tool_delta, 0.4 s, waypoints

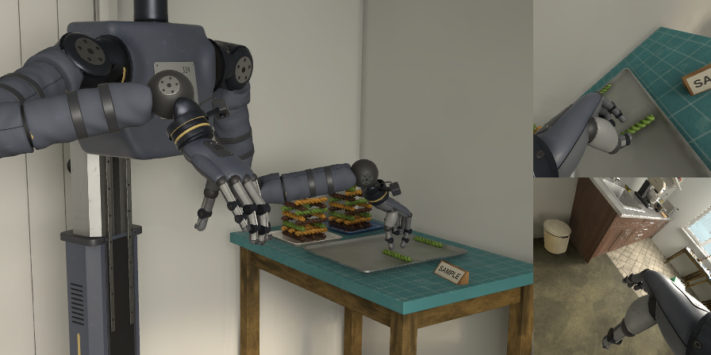R -50 257 1095, 0 100 0, 82 0 -57, 96, tips 15 -12 123, 21 106 124, 4 106 125, -13 107 122, -28 104 102. L 347 497 1946, 0 100 0, -86 1 -52, 10, tips 14 -29 125, 15 -66 126, 6 -43 74, -10 -40 66, -21 -39 59. Base. Camera 541, 0 16 99, 100 0 0

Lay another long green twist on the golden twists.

R500500500 L500501516500500500500t500500500i499500500m500500500r500500500l500500499 B500500500
